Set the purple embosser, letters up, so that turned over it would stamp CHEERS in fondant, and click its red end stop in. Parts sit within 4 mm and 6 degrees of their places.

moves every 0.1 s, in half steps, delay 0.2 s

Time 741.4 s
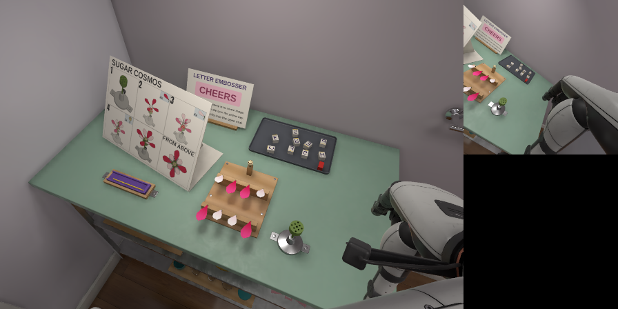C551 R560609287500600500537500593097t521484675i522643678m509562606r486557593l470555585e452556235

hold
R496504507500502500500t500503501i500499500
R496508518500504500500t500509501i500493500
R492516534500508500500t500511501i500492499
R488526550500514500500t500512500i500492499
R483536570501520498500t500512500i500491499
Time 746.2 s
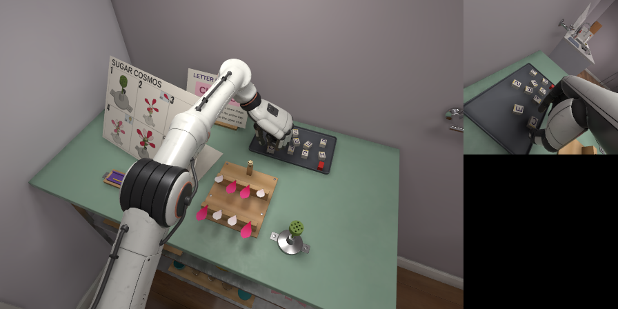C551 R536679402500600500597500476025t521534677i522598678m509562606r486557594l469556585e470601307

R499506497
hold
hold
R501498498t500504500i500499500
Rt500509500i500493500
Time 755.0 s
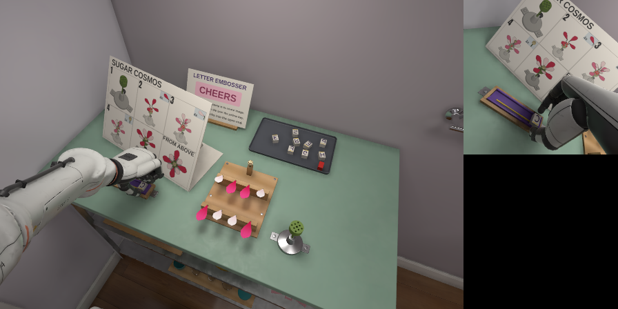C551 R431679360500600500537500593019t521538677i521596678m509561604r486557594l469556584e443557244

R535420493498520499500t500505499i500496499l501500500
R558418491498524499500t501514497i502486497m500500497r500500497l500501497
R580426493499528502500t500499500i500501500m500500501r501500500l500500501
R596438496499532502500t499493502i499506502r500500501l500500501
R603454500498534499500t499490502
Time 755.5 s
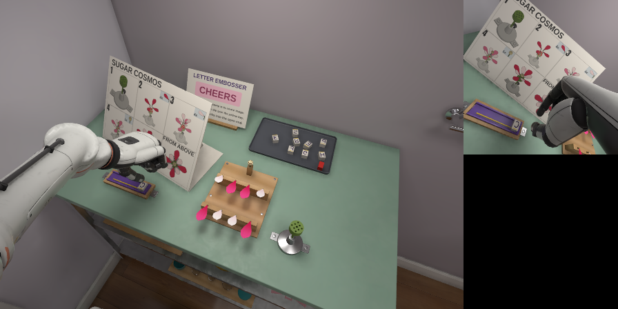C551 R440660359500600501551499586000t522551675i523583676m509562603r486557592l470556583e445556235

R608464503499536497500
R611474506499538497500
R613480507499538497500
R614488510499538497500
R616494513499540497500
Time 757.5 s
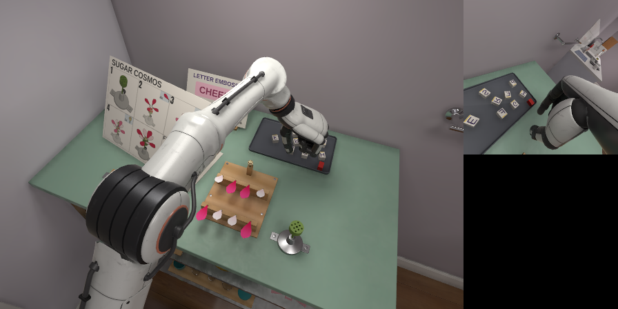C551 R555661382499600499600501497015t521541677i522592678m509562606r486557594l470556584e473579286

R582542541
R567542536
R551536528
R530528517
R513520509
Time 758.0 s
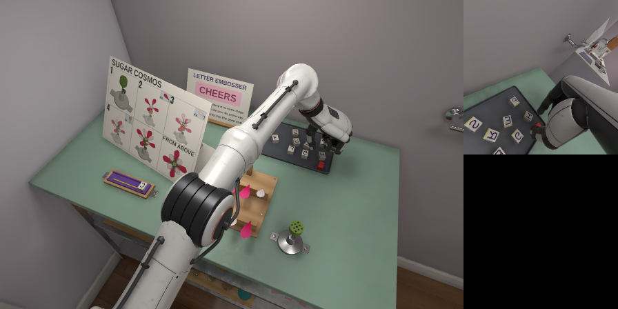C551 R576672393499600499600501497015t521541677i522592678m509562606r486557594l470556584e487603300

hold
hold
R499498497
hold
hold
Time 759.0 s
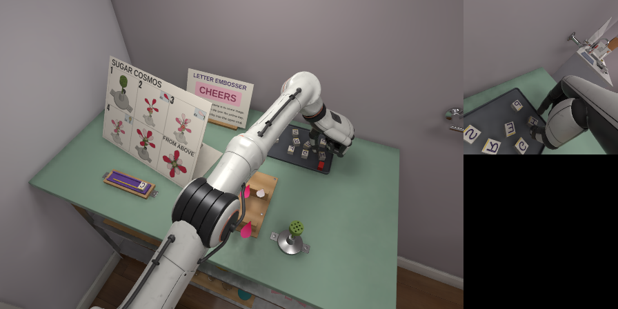C551 R579678395500600500600500497015t521541677i522592678m509562606r486557594l470556584e490611303

R499516497
R499506497
hold
hold
R498498499
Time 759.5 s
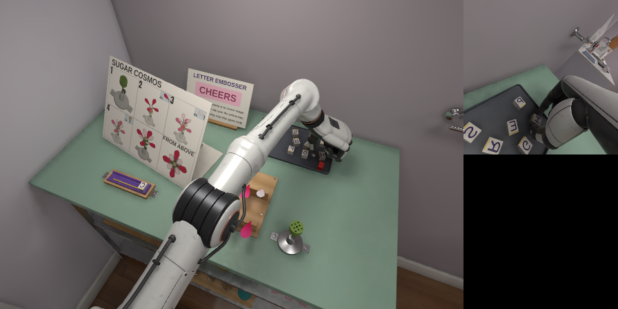C551 R579683394500600500600500497015t521541677i522592678m509562606r486557594l470556584e490611303

Rt500504500i500497500
Rt500509500i500491500
Rt500503499i500497499m500500499
Rt501506498i501494498m500500496r500500497l501500498
Rt500507498i501494498m500499495r500500496l501501496
Rm500500495r500500496
Rm500500495r500500496l501501496
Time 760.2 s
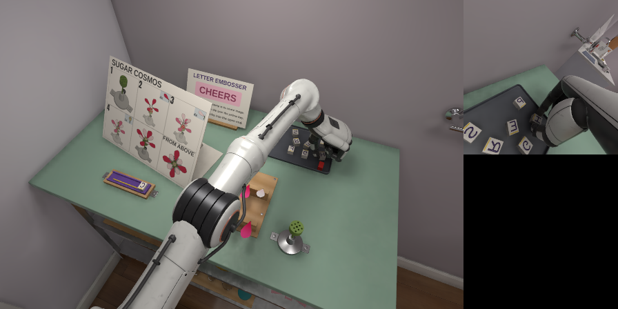C551 R579683395500600500600500497006t522547676i522586677m509562605r486557593l470556584e490611303

Rm500500495r500500496l501501497
Rt501505499m500500496r500501496l500501497
Rm500500496r500501496l500501497
Rm500500496r500501496l500501497
hold
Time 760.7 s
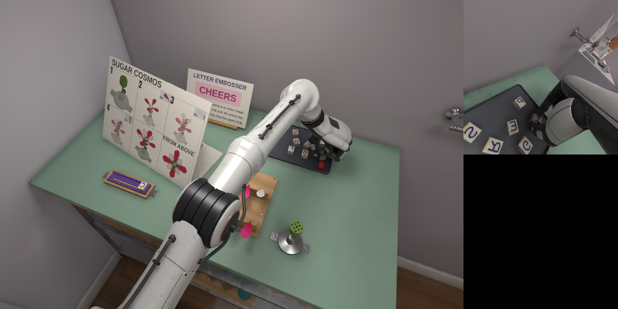C551 R579683395500600500600500497004t521548676i522585678m510562596r486557586l470558578e490611303

Rm500501498r499502498l500500498
hold
R497498496
hold
hold
hold
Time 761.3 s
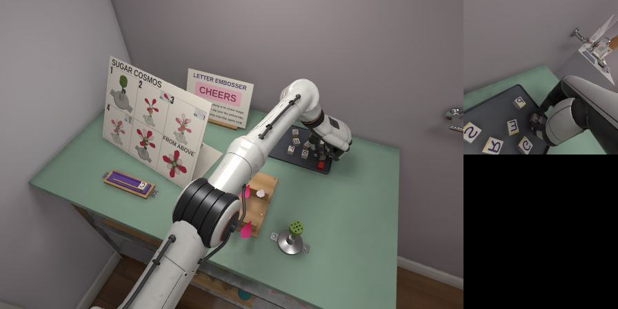C551 R579683394500600500600500497005t521548676i522585678m510563592r485560582l469558574e490611303

R498488499
R499476497
R496456494500496500500
R490442488500490500500
R478442478500484500500
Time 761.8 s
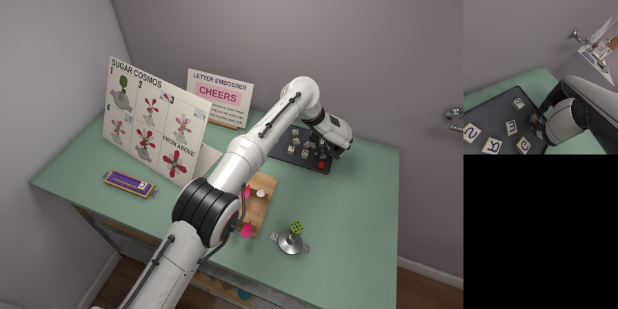C551 R579680394500600500600500497005t521548676i522585678m510563592r485560582l469558574e490611303

R468450466500480500500
R463456462500478500500
R453458456499474502500
R440460450499468502500
R430462447500464500500
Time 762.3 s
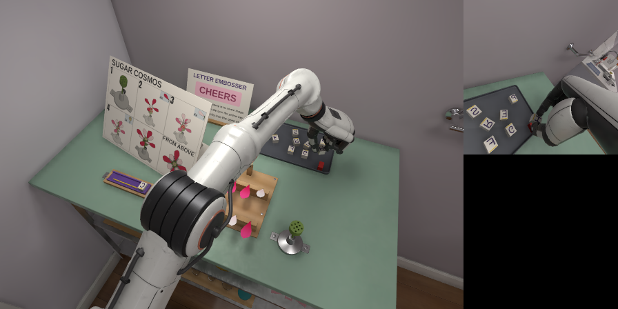C551 R572666387501600500599499515005t522548676i522585678m510563592r485560582l469558574e484590292

R423466448500462500500
R423472453499462502500
R424476455498462504500
R422478459500462504500
R422480463500462504500
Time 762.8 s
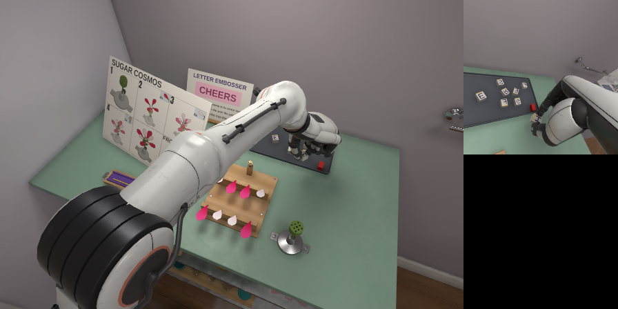C551 R553657374502600500588499548005t522548676i522585678m510563592r485560582l469558574e471569272

R423482466498462504500
R424486469498462504500
R423488470500460504500
R422488472501460503500
R422490477501462503500
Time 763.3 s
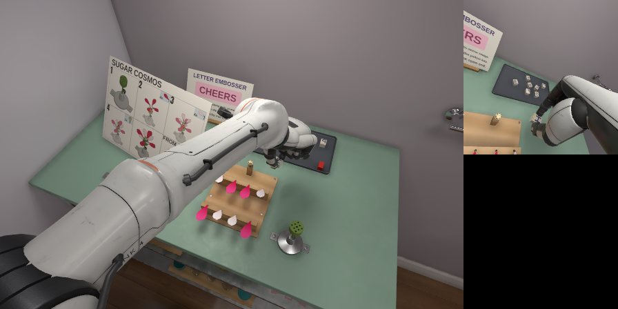C551 R532653365501600500566499576005t522548676i522585678m510563592r485560582l469558574e460560255

R423492479498460504500
R425494480497460505500
R423496484500462504500
R422496486500462504500
R420496487498460504500
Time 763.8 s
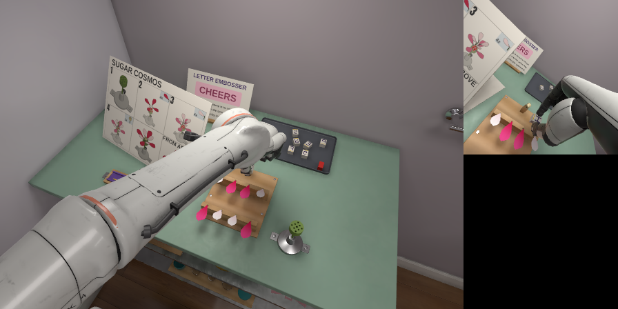C551 R512651358502600500534499594005t522548676i522585678m510563592r485560582l469558574e451557243

R420498489498460504500
R422500490500460504500
R421502492500460504500
R420504495498460504500
R419504497498460504500
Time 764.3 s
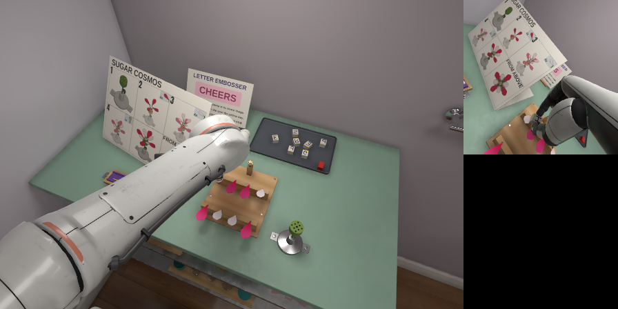C551 R490651355502600501498499600005t522548676i522585678m510563592r485560582l469558574e447556236

R420504500500462504500
R419506502500462504500
R416510503498460504500
R414512506498460504500
R413512508498460504500
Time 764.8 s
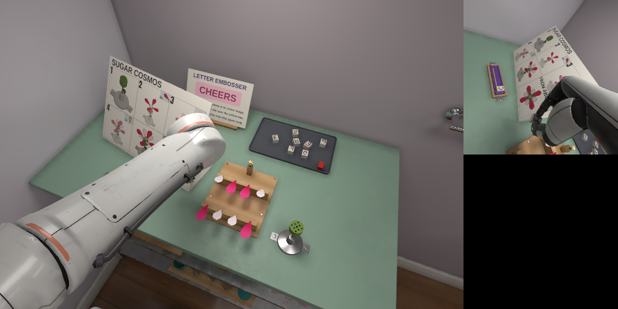C551 R468653354502600500463500593005t522548676i522585678m510563592r485560582l469558574e446556234

R411514512500460504500
R412520514500460504500
R411524518500460504500
R411526522498462504500
R408534528499460502500
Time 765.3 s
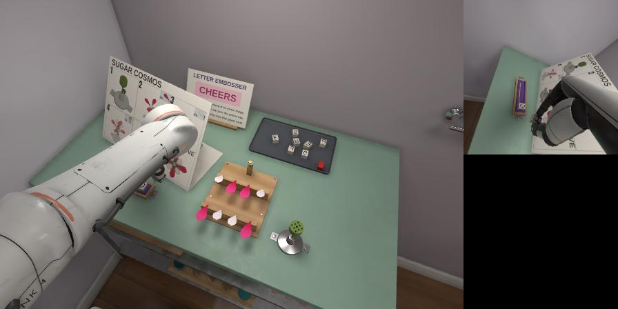C551 R445658356501600500432501573005t522548676i522585678m510563592r485560582l469558574e447556241

R411540531501462503500
R424546531500466504500
R442546527500472504500
R464540518503480504500
R482528509503488504500
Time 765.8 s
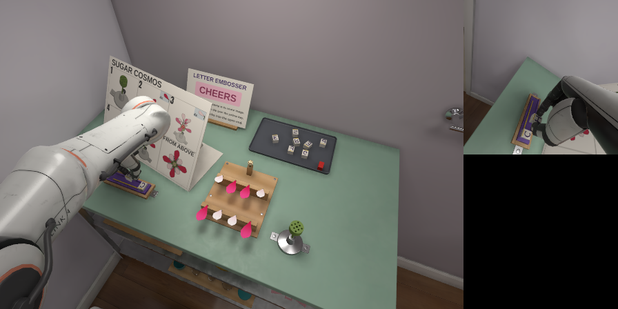C551 R423668364502600499411502546005t522548676i522585678m510563592r485560582l469558574e448559258

R494514504
hold
hold
hold
hold
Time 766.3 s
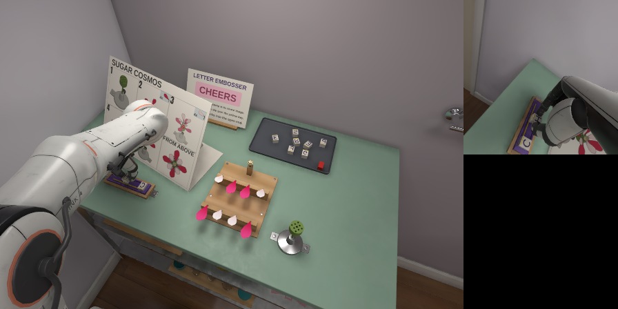C551 R419674366500600500408500539005t522548676i522585678m510563592r485560582l469558574e447562266

hold
hold
R504498497
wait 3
R501504498
R503510499
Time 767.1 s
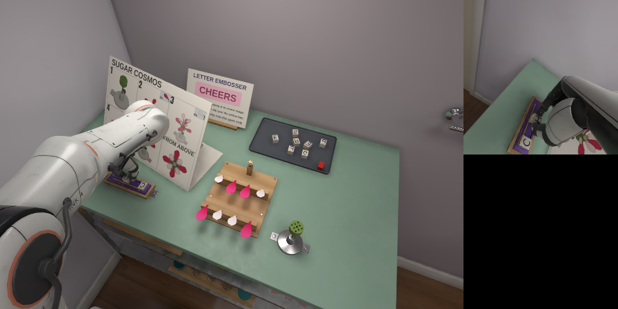C551 R419674366500600500408500539005t522548676i522585678m510563592r485560582l469558574e447562266

R503514499
R502514496
R500514496
R502514496
R501510498
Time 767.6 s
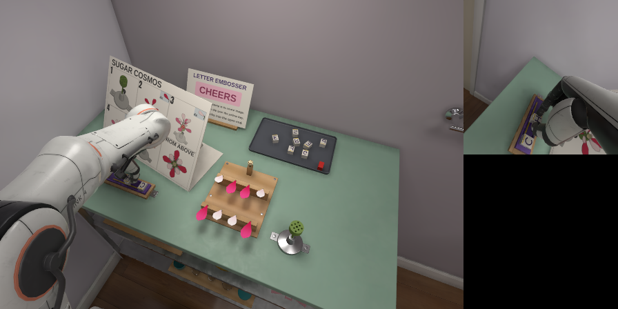C551 R420677366500600500408500539005t522548676i522585678m510563592r485560582l469558574e448563267

R501508498t501504499i500496499
R501504498t500501500i500499500
Rt500499500i500501500
Rt500499500i500501500
Rt500498500i500502500
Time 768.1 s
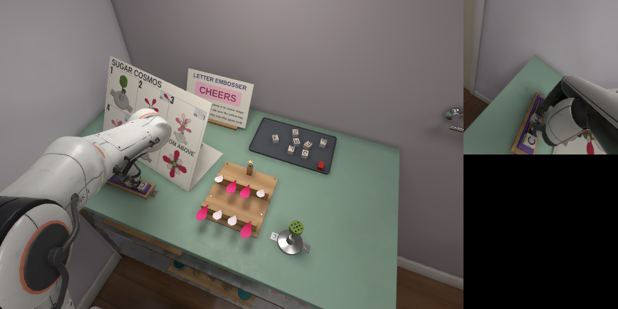C551 R420680366500600500408500539006t522548676i522586678m510563592r485560582l469558574e448563268

hold
hold
Rt500498500i499501500m500498505r500498505l501498505
Rt500498500i499501500m500497506r500498506l500499505
Ri499501500m499500510l500499503
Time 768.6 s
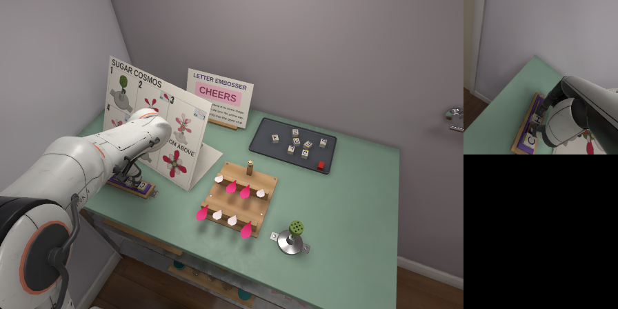C551 R420680366500600500408500539009t521545676i522588678m510563592r485560582l469558574e448563268

Rt500499500i500501500m499501507r500500503l500500502
Rm499502505r500500503l501500502
Rm500500503r500500503l501500502
R501496498r500500503l501500502
R501488498m500500502r500500503l500500502
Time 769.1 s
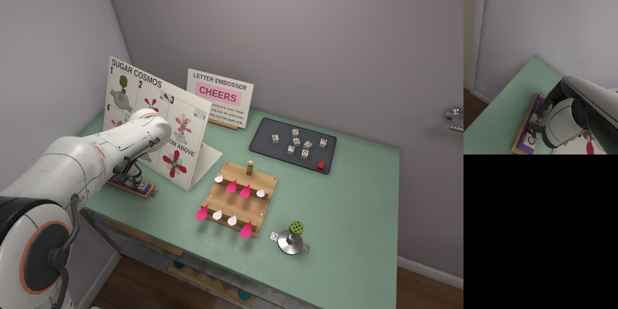C551 R420680366500600500408500539011t521543676i522591678m509562603r486558589l469557580e448563268

R502476496t500496500i499503500r500500503l500500502
R505458494t500490500i499508500l501500502
R515440492
R537428485i500505500l501499501
R560424479i500502500
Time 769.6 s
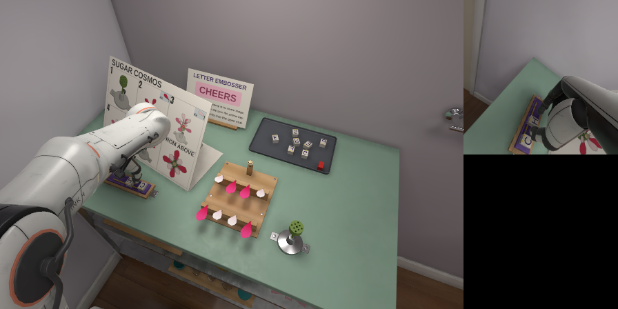C551 R420674365500600500408500539021t521537676i521596678m509562606r486558594l470557583e448562266

R579426477l500499501
R589430479
R590438485
R595440489
R598444496
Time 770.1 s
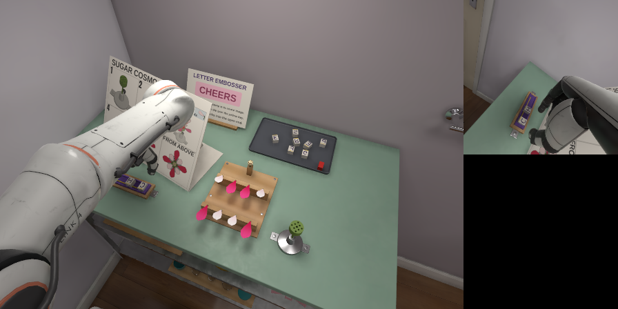C551 R438654361499600502408499539025t521533676i521599678m509562606r486558594l469555585e450559256

R600446501
R601450508496506498500
R601452513496514498500
R601456517496520498500
R603460522499522497500
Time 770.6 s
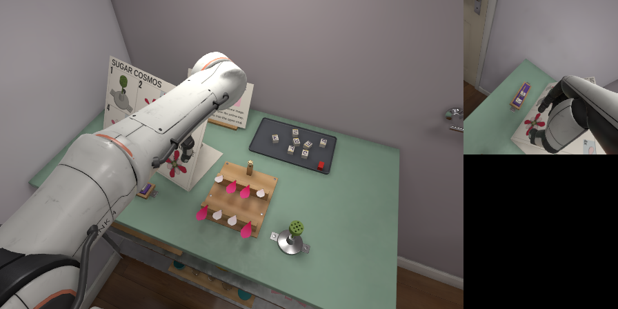C551 R464640362499600501409499542025t521533676i521599678m509562606r486558594l469555585e456560257

R602466529499524497500
R604470534499528497500
R602478538499528497500
R601484544501530498500
R599492552501530498500
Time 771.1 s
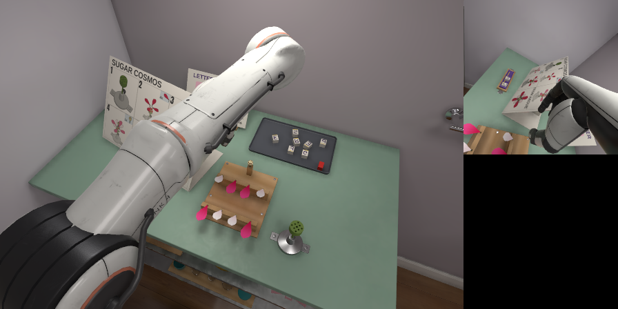C551 R492630370499600500421500561025t521533676i521599678m509562606r486558594l469555585e465564265

R595502556501530498500
R592514562502532496500
R587524564504532497500
R579536566504530497500
R573548568504532497500
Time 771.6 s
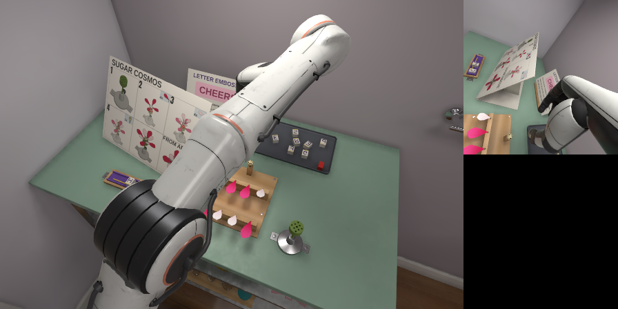C551 R517630385499600498441501581025t521533676i521599678m509562606r486558594l469555585e479576278

R563562570504532497500
R556572566504530496500
R546580561504528496500
R535588555504528497500
R527594549504526497500
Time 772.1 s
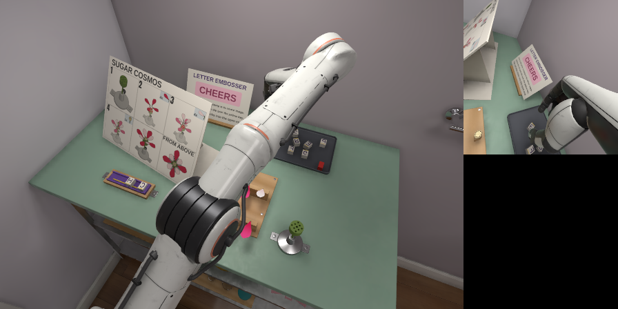C551 R535646403499600498466501594025t521533676i521599678m509562606r486558594l469555585e489593291

R521596539504524496500
R512584526504518496500
R505570516504514497500
R503546508504510497500
R499528502504506497500
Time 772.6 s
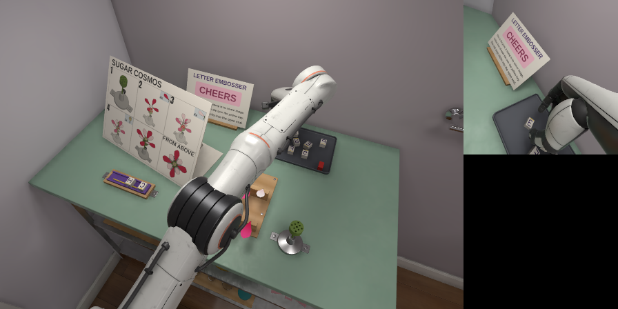C551 R540670413499600498487501599025t521533676i521599678m509562606r486558594l469555585e491602297

R498512499
hold
hold
hold
hold
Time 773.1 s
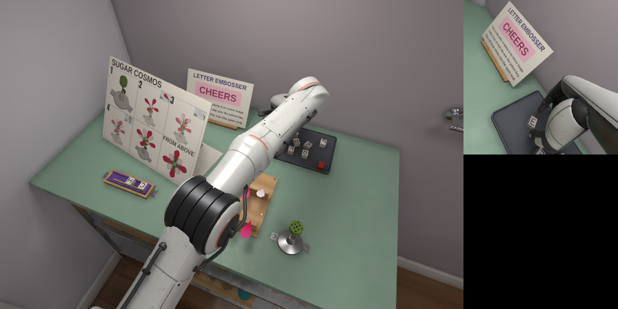C551 R541675414500600500490500600025t521533676i521599678m509562606r486558594l469555585e490600297

R498500499
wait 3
R497504501
R498512504500502500500
R500520504
R499524502
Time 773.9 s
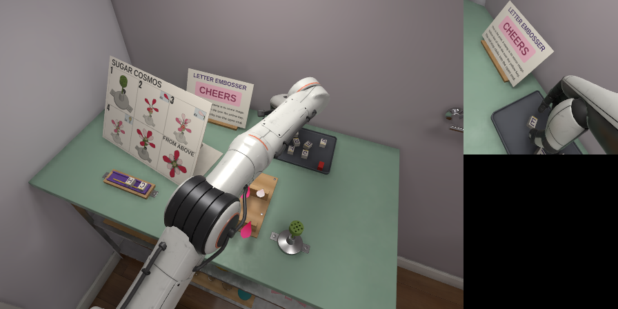C551 R540676414500600500490500600025t521533676i521599678m509562606r486558594l469555585e490601297

R498522499
R498516499
R501506498
hold
hold
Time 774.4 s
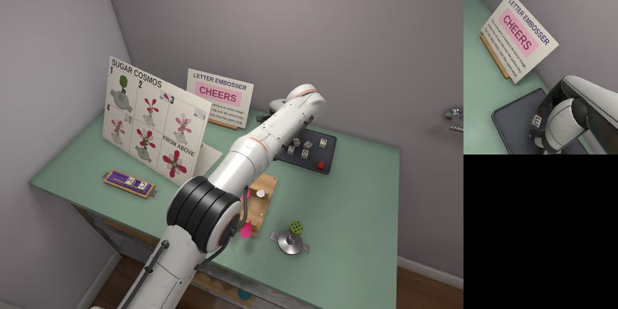C551 R540682415500600500491500600025t521533676i521599678m509562606r486558594l469555585e490603298

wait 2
Rt500502500i500497500
Rt500508500i500491500
Rt500511500i500488500
Rt500510500i501487500
Rt500510501i500494500
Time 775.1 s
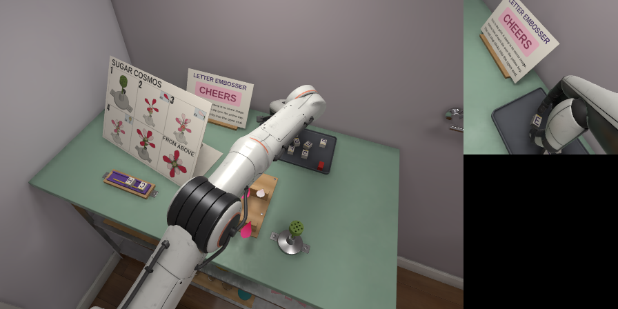C551 R541682415500600500491500600021t521536676i522595678m509562606r486558594l469555585e490603298

Rt500499500i500498499
Rt501502498i501494497m500500497r500500497l501501498
Rt501503498m500499495r500500496l501501496
Rt501508498i501493499r500500496
Rm500500495r500500496l501501496
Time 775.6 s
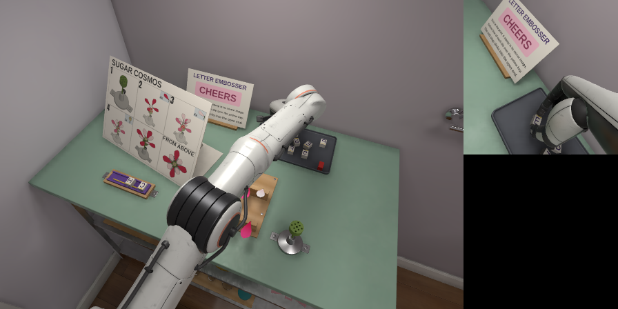C551 R540682415500600500491500600010t521542677i522586678m509562605r486558593l470556584e490603298

Rm500500495r500500496l501501497
Rt500506499m500500496r500501496l500501497
Rm500500496r500501496l500501497
Rm500500496r500501496l500501497
R499492497
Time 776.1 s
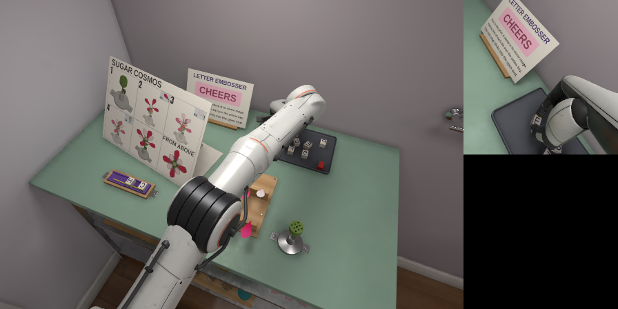C551 R540682415500600500491500600009t521543676i522586679m509562597r486558586l470557578e490603298

R499484497t501507498m500501497r500502498l500500498
R499470497
R497458496
R496444494
R493436487
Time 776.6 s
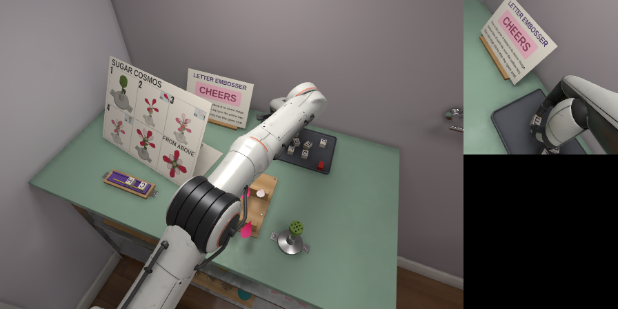C551 R540679415500600500491500600010t521543676i522585679m509563592r486560582l469558574e490602297

R493440483
R491454482
R494470486
R496480491
R496492494
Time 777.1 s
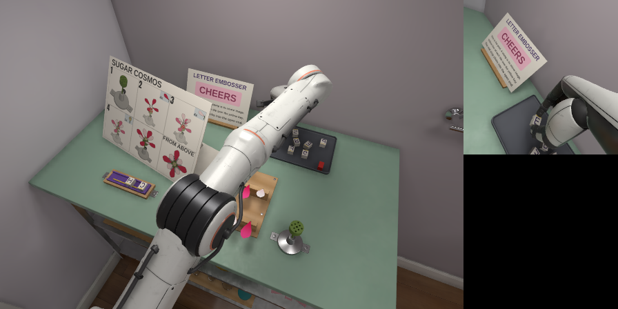C551 R539665412500600500491500600010t521543676i522585679m509563592r486560582l469558574e488595294

R497496496
hold
hold
R496490494
R493480487
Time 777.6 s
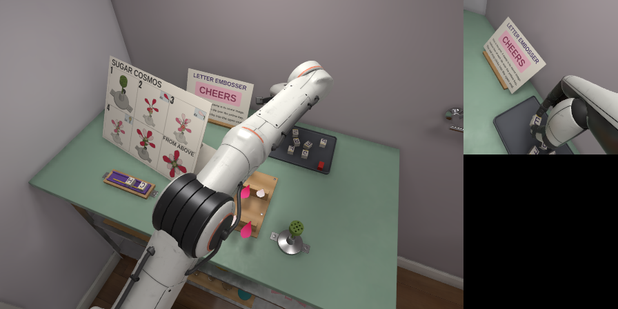C551 R538663411500600500491500600010t521543676i522585679m509563592r486560582l469558574e488594293

R486464475
R478452464
R463438448
R449436436
R437442430
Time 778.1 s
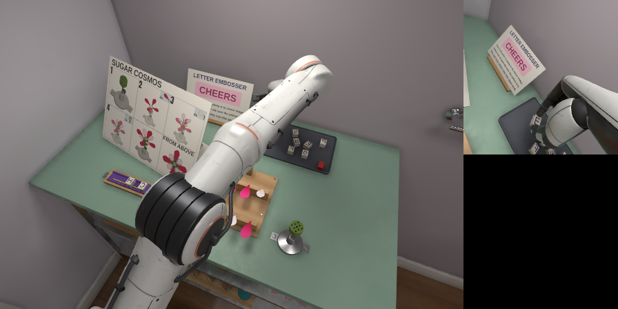C551 R535655406501600501491499600010t521543676i522585679m509563592r486560582l469558574e484587289

R428454430497502501500
R428466435496514503500
R435476447496526503500
R444486456497534501500
R449492463497538501500
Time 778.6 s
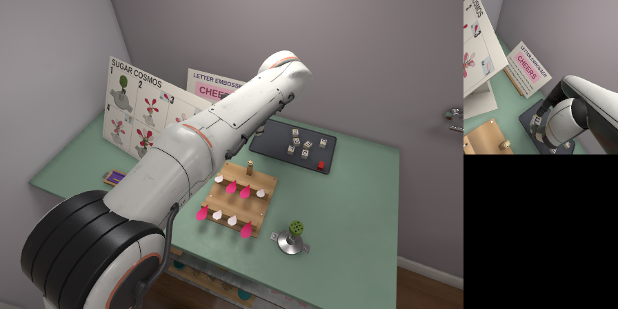C551 R518642388500600501499499600010t521543676i522585679m509563592r486560582l469558574e469567269

R454494470499538502500
R455494473500538500500
R455496473498538499500
R455498473498538499500
R458500477498538499500
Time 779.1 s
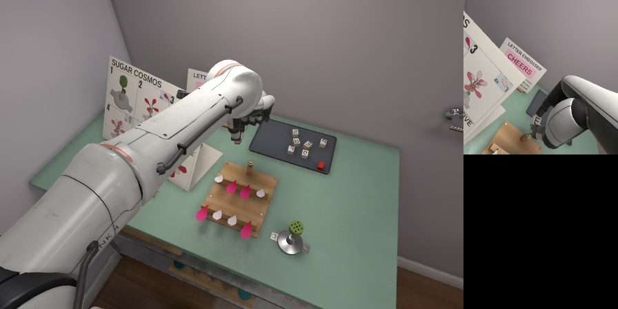C551 R505641379499600501534499594010t521543676i522585679m509563592r486560582l469558574e456559254

R457502479498538499500
R458504481498538499500
R460504482497538501500
R462504483497540501500
R462504483498540499500
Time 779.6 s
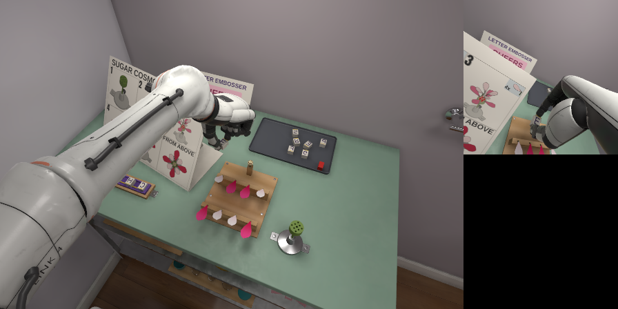C551 R494641373500600501565499576010t521543676i522585679m509563592r486560582l469558574e449557246

R461504485498538499500
R462506486498538499500
R462508486497538501500
R462508487497538501500
R461508489497540501500
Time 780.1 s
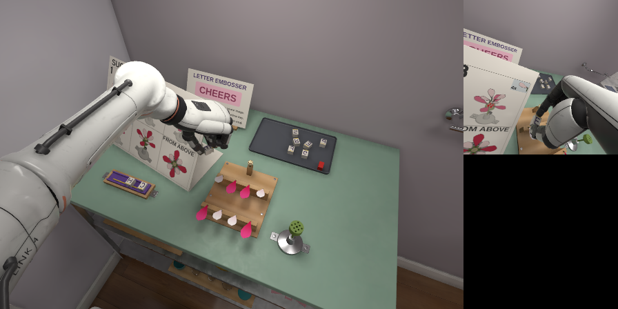C551 R484643369500600501588499548010t521543676i522585679m509563592r486560582l469558574e447557246

R462510490497538501500
R462510490497538501500
R463512488497540501500
R462510490497538501500
R462510490497538501500
